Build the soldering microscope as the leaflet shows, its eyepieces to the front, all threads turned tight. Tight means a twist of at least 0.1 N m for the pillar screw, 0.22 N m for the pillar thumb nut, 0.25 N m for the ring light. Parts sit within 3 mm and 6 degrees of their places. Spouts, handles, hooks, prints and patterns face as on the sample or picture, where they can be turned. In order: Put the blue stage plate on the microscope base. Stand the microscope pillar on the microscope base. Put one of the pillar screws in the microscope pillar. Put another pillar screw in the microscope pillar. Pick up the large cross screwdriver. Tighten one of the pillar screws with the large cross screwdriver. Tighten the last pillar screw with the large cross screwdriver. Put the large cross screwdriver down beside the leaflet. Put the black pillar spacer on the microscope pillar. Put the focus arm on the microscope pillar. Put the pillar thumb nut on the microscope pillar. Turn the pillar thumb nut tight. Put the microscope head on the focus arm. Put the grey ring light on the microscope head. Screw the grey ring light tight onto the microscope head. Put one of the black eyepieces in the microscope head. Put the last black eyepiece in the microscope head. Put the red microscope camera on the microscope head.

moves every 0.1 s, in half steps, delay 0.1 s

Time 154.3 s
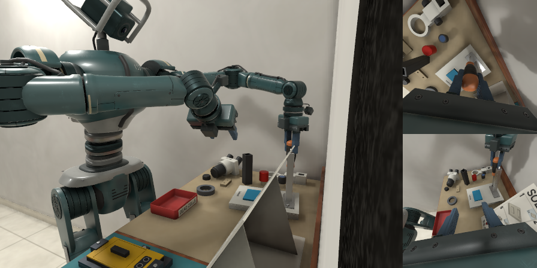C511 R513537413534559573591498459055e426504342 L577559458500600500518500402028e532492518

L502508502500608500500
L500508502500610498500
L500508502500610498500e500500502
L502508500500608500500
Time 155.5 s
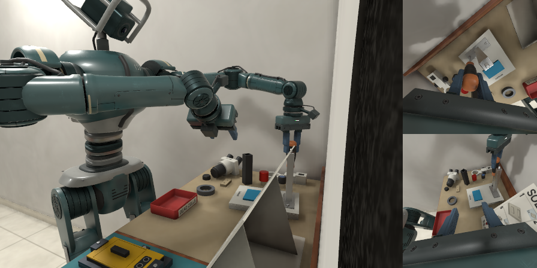C511 R513537413534559573591498459055e426504342 L577559459500600500402500481028e532493518

L500508500500578500500
L500508500500578500500
L500508500498572500500
L500508500498546500500
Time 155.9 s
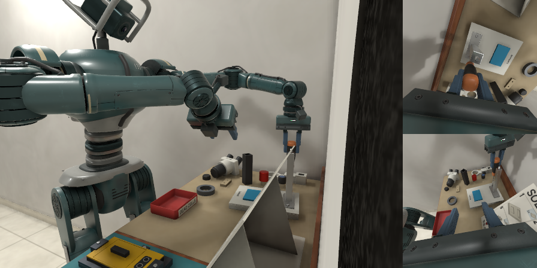C511 R513537413534559573591498459055e426504342 L577559459501600500407500536028e532493518

L500508500500520500500
hold
hold
L500508500498534500500
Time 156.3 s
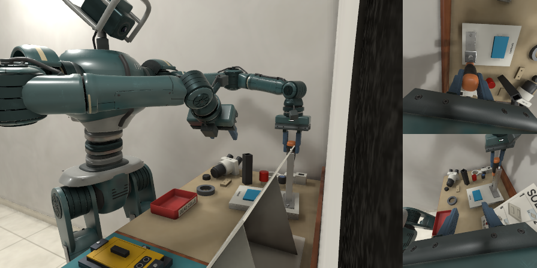C511 R513537413534559573591498459055e426504342 L577559459501600500416500554028e532493518

L500508500498566500500
L500508500500580500500e500500500
L500508500500578500500e500498500
L500508500500552500500
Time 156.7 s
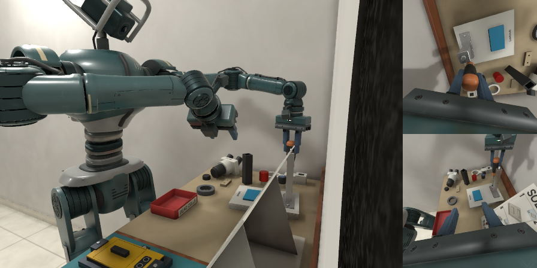C511 R513537413534559573591498459055e426504342 L577559459501600500440500580028e532493518

hold
hold
L500508500500506500500
hold
L500506500500496500500
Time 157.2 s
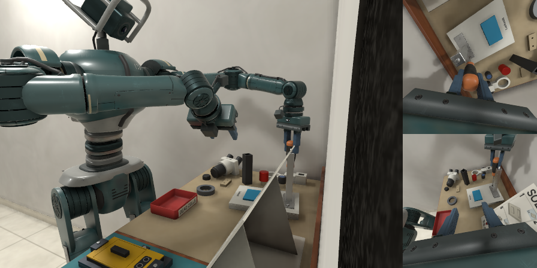C511 R513537413534559573591498459055e426504342 L577559459501600500458500591028e532493518

L500504500500488500500
L498496500
R497504497498500502500 L498488500
R483522479492504510500 L500480500
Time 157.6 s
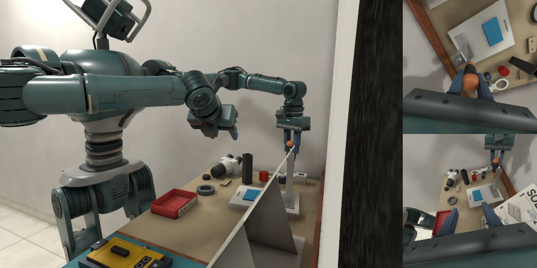C511 R513537413534559573591498459055e426504342 L577559459501600500453500588028e532493518

R467540460484508520500 L496476501498498502500
R456552448479512527500 L477466509493494506500
R453556445480514529500 L456460514488490511500
R451556445477514527500 L433470494481486518500
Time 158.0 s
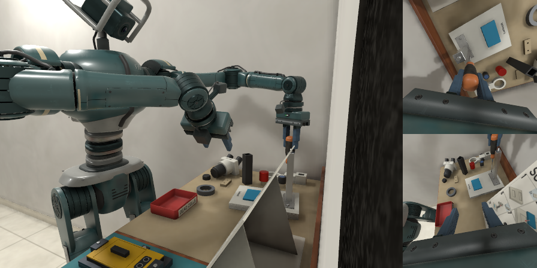C511 R508544405530570565588506454055e423501340 L575554459499600498452501587028e531492521

R454556449477512527500 L414488463479484525500e491498524
R473558471484510520500 L407498440479484527500
R491558498490506512500 L406498434479482527500
R498538509 L406500432477482527500
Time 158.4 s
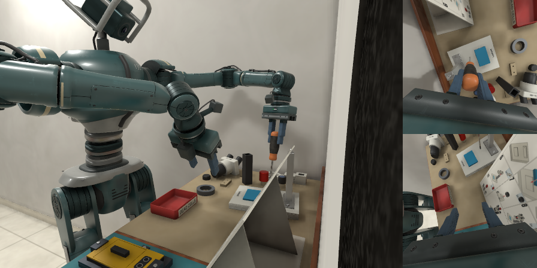C511 R499556396521583552582514444055e419498338 L559550453485597483442505581028e529492527

L410504434477482527500
L412510433480484529500
R500500500 L413514431480484529500e504518491
L417522430480484529500e505518487
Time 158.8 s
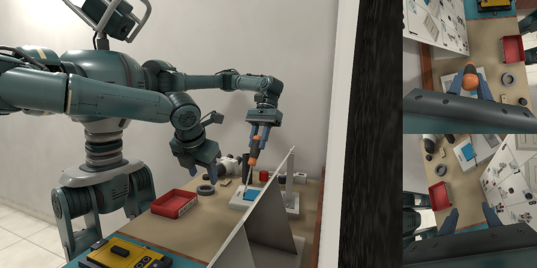C511 R498561397520584550581515443055e421499339 L539551439469589466431504572028e529495528

L420526431480484531500e506522482
L421534429481486533500
L426538430482486530500
L426538430482486530500
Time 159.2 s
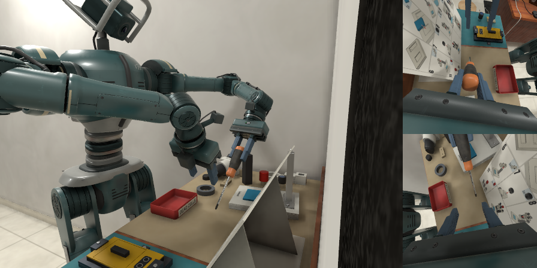C511 R498561397520584550581515443055e421499339 L522557424455574450423497564028e530500524

L430536431484488530500
L440532441485490526500e502546463
L456526456488492519500
L476514476494494510500
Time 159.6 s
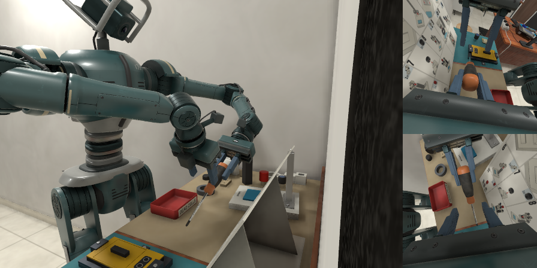C511 R499561397520584550581515443055e421499339 L507564410446557438419487558028e531511517

hold
L500500500
hold
R500502502
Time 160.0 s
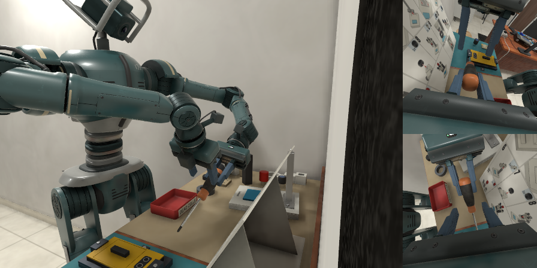C511 R499561397520584550581515443055e421499339 L504566407445553435419485556028e531513515

R504518507504500499500
R505534515508498498491
R506540519
R509536521504500499500
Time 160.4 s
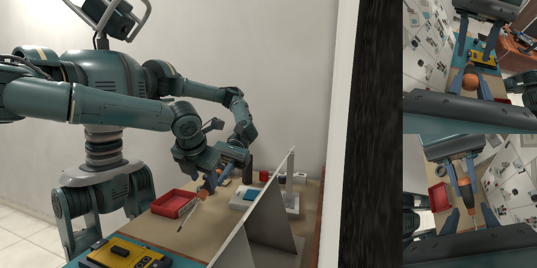C511 R499566399520582553582516445046e422502339 L504566407445553435419485556028e531513515

R507532521
R506526517
R504516509
hold
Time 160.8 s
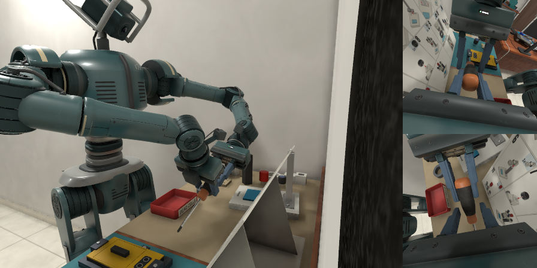C511 R501572403520582554582517445046e425507342 L504566407445553435419485556028e531513515

R500500500
R498500500500500500460
R500500500500500500460
R500500500500500500460
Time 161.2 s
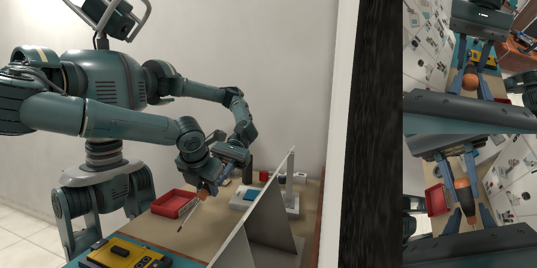C511 R501572403520582554582517445036e425507342 L504566407445553435419485556028e531513515

hold
hold
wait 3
L500500500498500502524
hold
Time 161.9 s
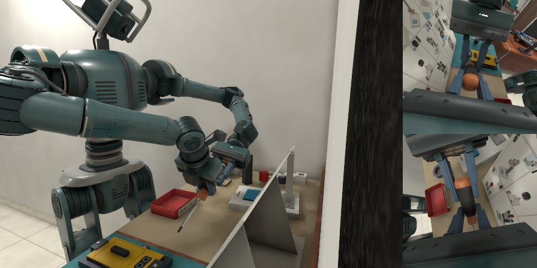C511 R501572403520582554582517445027e425507342 L504566407446553435418485556028e531513515

L500500500500500500500
hold
hold
hold
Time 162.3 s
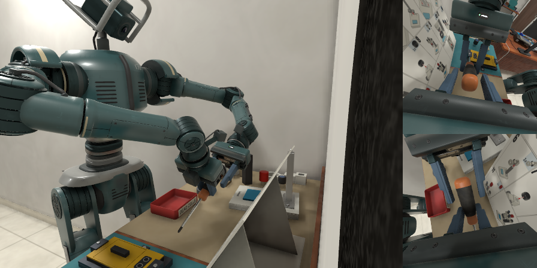C511 R501572403520582554582517445027e425507342 L504566407445552434419485556052e531514515

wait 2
L514488515
L528474533
L538464545
R506498499498500500500 L535462550
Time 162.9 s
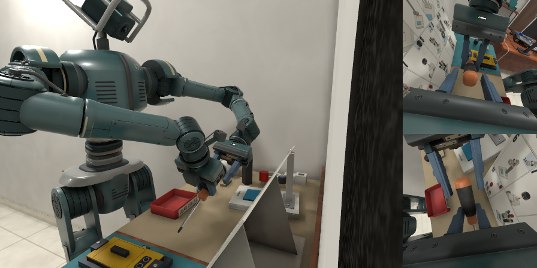C511 R501572403520582554582517445027e425507342 L507563411445552435418485556052e530512519

R530496485493500504500 L510476545
R556494474483500506500 L477498538e489486535
R573492478475500507500 L448520534
R572498495471502508500 L429530532
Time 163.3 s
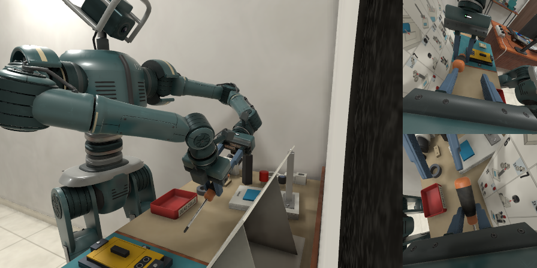C511 R507571400518585549581515444027e430505345 L509559420445552435419485556052e528509528

R542520526471502508500 L418536530
R505546550469502509500e557478557 L417536530
R475570555469502509500 L416536528
R464580549471502508500 L417536530
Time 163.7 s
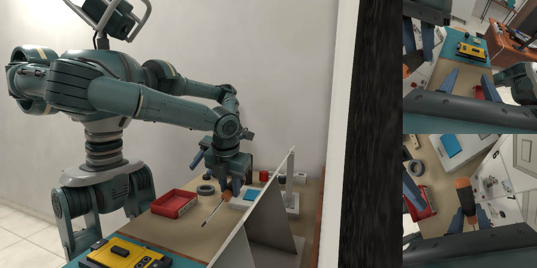C511 R516576404512595530580508440027e445501357 L493566427445552434418485556052e525510533

R458584542475502509500 L420536529
R459582538477502507500 L422534529e500510498
R471574527483502506500 L430530525e504508491
R483560516491502504500 L445522520e506504489
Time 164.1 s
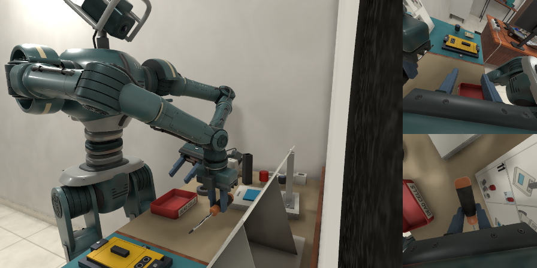C511 R508593413507599510579501438027e452503367 L476574433446552434418485556052e524512534

R495534505496500501500 L468512511e504502491
R498512500 Le501502496
L498500500
hold
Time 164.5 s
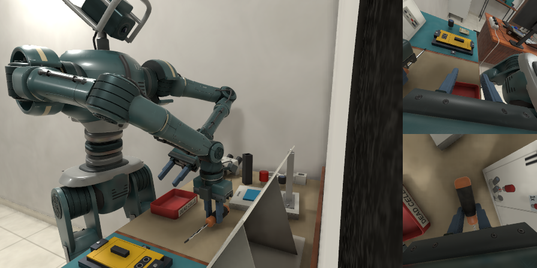C511 R506601415505600506579499438027e454507371 L468577436446552434418485556052e525513533

R500502500
R502514500
R502528500
R502528500
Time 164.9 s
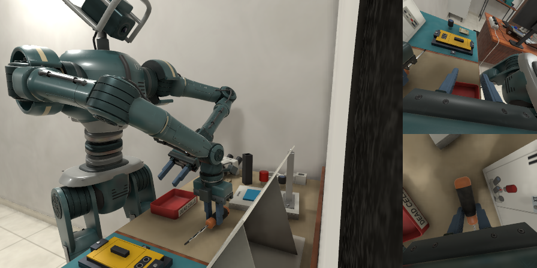C511 R506603415505600506579500438027e454508371 L468577436445552435419485556052e525513533

R500516500
R500508500
hold
hold
R500508500498500502518
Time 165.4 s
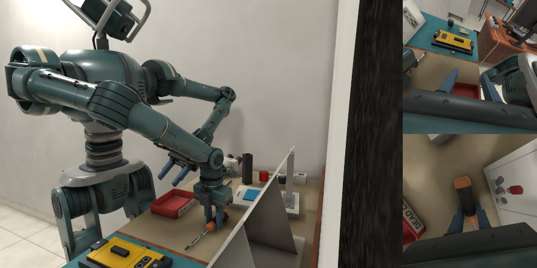C511 R506606415506600506579499438027e454511372 L468577436446552435419485556052e525513533

hold
hold
hold
hold
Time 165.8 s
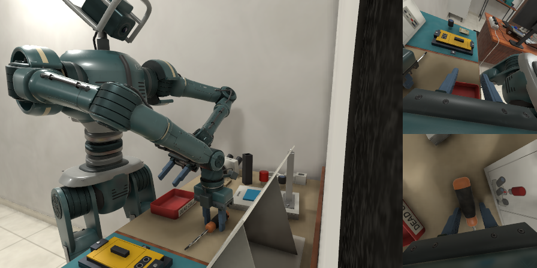C511 R506607415505600506579500438045e454512373 L468577436445552435419485556052e525513533

hold
hold
hold
R500474498 L530490508501506496505
R497448497 L561476517504510489500
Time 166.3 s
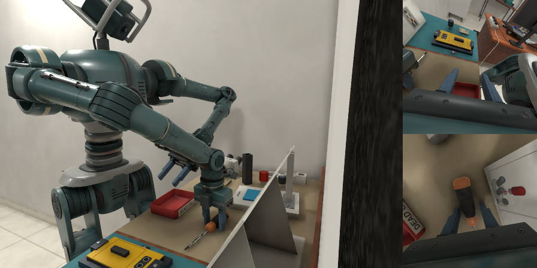C511 R506607415505600506579500438045e454511373 L468577436445553435419485557052e525513533

R497436497 L581466525505514485500
R498438498 L592464527506516482500
R500442498 L597464532506518482500
R500450500e498462492 L598466536506518482500e489468523
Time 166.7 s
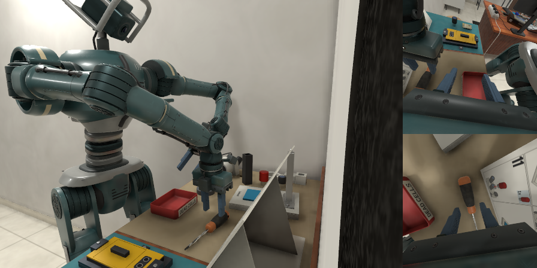C511 R506593414505600506579499438045e453503369 L487569441446562443424492564057e521507541

R500470500 L595470541504518483500e491470516
L596472545506518482500
R500500500 L595478551507520484500
L592484556507520486500
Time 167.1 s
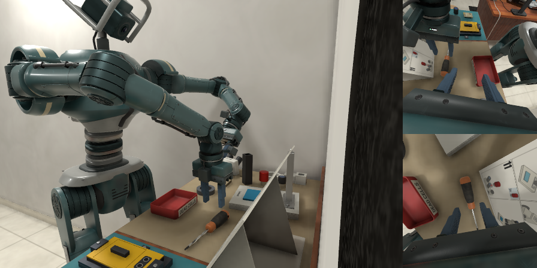C511 R506588414505600506579500438045e453498368 L507563451447571453433499574057e519501546

L591488560507522484500
L591488562509522484500
L589490563509522486500
L590490564509522486500
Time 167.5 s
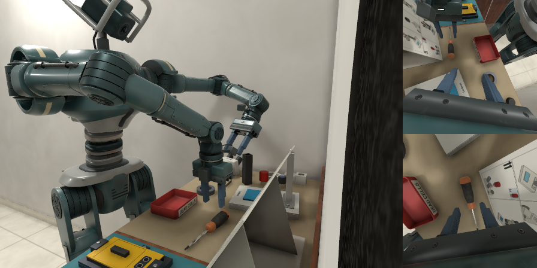C511 R506588414505600506579500438045e453498368 L527559464449579465445501584057e518499547

L590490566507522484500
L592492566507522484500
L592492564509522484500e516492480
L588492565509522484500e516488478
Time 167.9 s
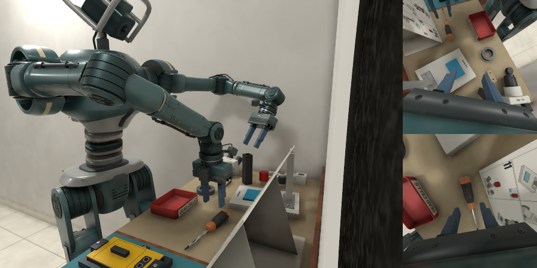C511 R506588414505600506579500438045e453498368 L546557478453585477459502591057e520499544

L570498577509520484500
L539510586508518488500
L492524586505510493500
L454534573501504496500
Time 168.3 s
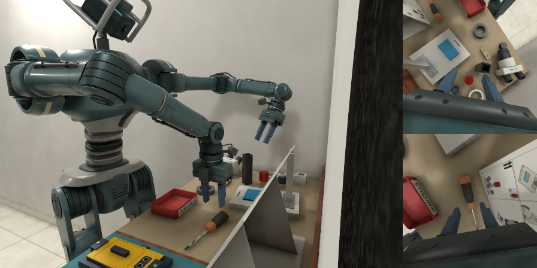C511 R506588414505600506579500438045e453498368 L558557494459590488472501596057e520497543

L449546550
L465552526
L483536508
L494514501
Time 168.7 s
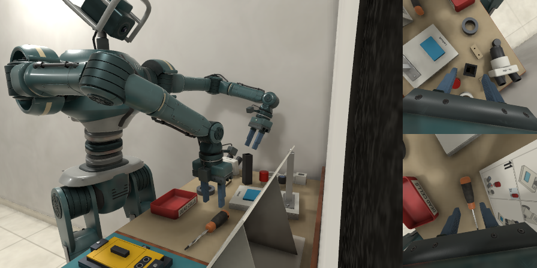C511 R506588414505600506579500438045e453498368 L549567504460591488473501596057e512498553

hold
hold
L494518499
L487536497500500502490
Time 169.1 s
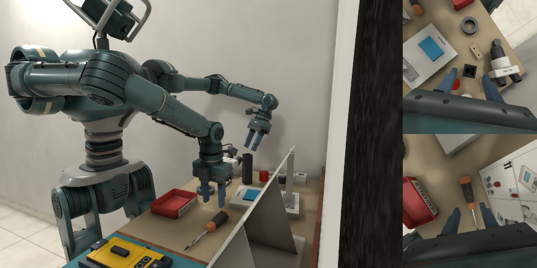C511 R506588414505600506579500438045e453498368 L549568504460591488473501596057e512498553

L485542497
L489538496
L489536498
L493530497
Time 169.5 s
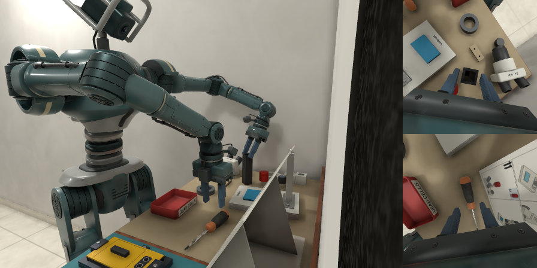C511 R506588414505600506579500438045e453498368 L546576503459590488473500596047e513499553

L496518499
hold
hold
L500500500502498500460
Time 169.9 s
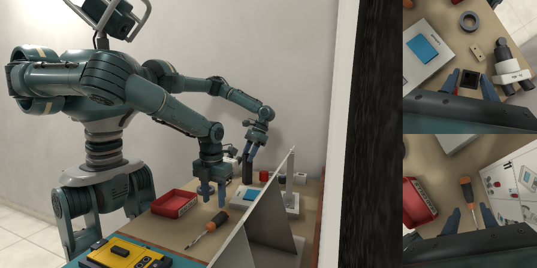C511 R506588414505600506579500438045e453498368 L545580503459590488473500596047e513500552

L502500500502498500460
L502500500500500500460
L500500500500500500466
hold
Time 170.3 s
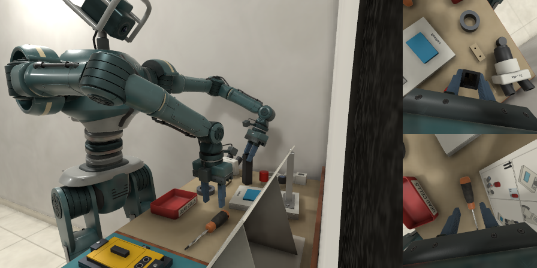C511 R506588414505600506579500438045e453498368 L545580503459591489472499596034e513500552

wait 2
L500488500
L500476500
L503460495
L506448489500496500500
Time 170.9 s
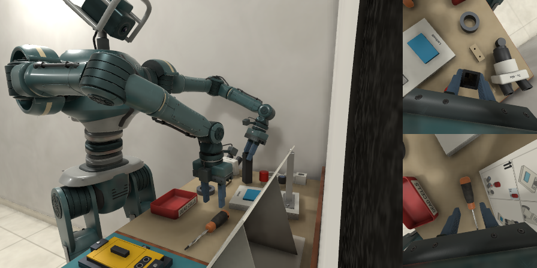C511 R506588414505600506579500438045e453498368 L545577503459591489472499596033e513499553

L513434477500490500500
L521420467500484498500
L526412460500482498500
L526408458502480500500
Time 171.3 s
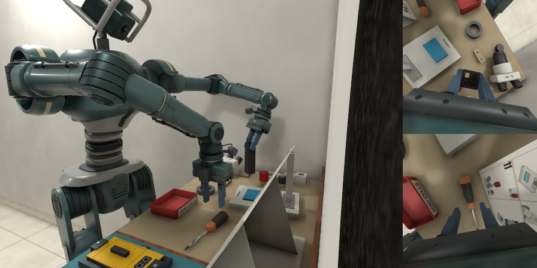C511 R506588414505600506579500438045e453498368 L548564499461591486466500594033e512498553

L528408457502480500500
Re502500500 L528410457500482498500e520484477
L528408457500482498500e522482471
L528408457502480500500e523478466
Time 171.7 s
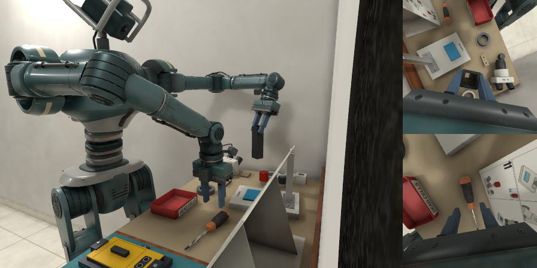C511 R506588414505600506579500438045e453498368 L554544490464591481453500588033e516496549

L531414452502478500500
L535418445502476498500
L539428436500472498500
L544438429500470500500
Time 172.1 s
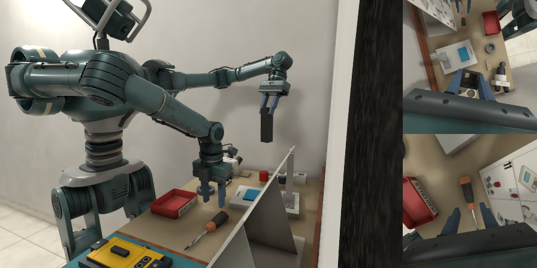C511 R506588414505600506579500438045e453498368 L560525480468592477439499579033e522491541

L551448423498468500500
L554456419498466500500
L554466419500466500500e522472424
L546474420500466500500e517474429
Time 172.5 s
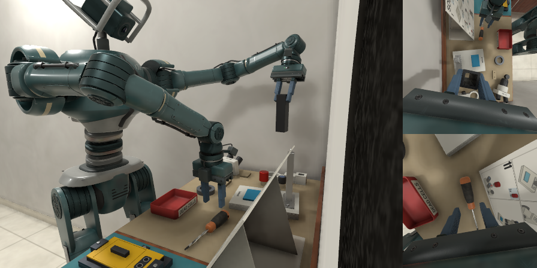C511 R506588414505600506579500438045e453498368 L570513463474592469422499563033e529486526

L518504433498466500500e509494467
L489538449496470501500
L478554472496478501500
L479552488498488500500
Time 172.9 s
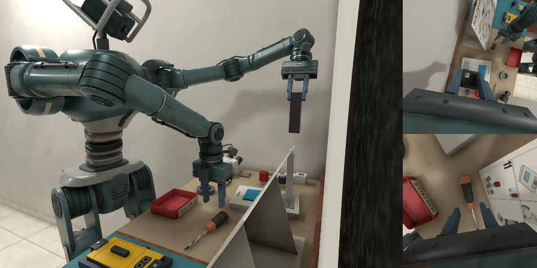C511 R506588414505600506579500438045e453498368 L574515448482591462409499541033e531486520

L487534497
L496512499500498500500
hold
hold
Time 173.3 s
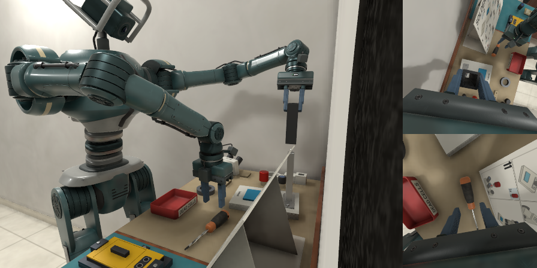C511 R506588414505600506579500438045e453498368 L572521447483591461407499537033e531488522

L500512502498502500500
L502524502
L504526499
L502522500500500502500
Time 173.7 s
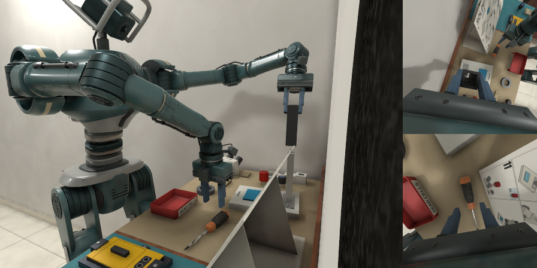C511 R506588414505600506579500438045e453498368 L572524447483590461407499538033e531489522

L500526500
L500536500
L500554500
L500570502e496518509
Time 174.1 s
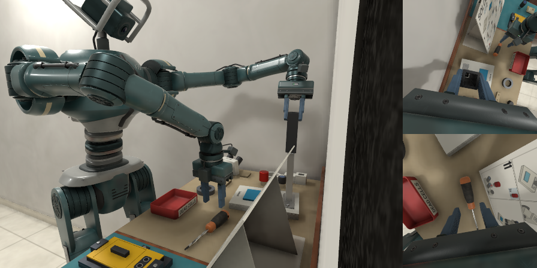C511 R506588414505600506579500438045e453498368 L573530447483590461407499538034e531491522

L500576502e499520506
L500576502500500500500e502522502
L500578502e502522498
L500580502
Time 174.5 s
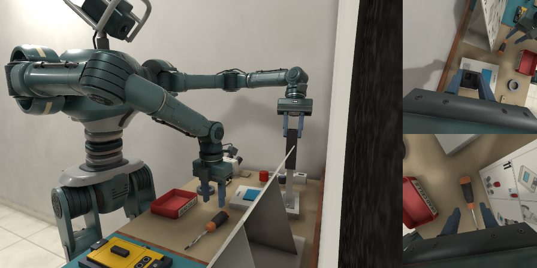C511 R506587414505600506578500438045e453498368 L573545447482590460407499538033e531496524

L502580502
L503578503
L503576503
L503568503
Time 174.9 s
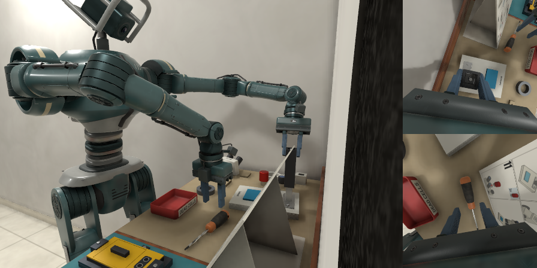C511 R506588414505600506579500438045e453498368 L573562447483590460407499538033e531502523

L503548503
L505528503
L505512503
hold
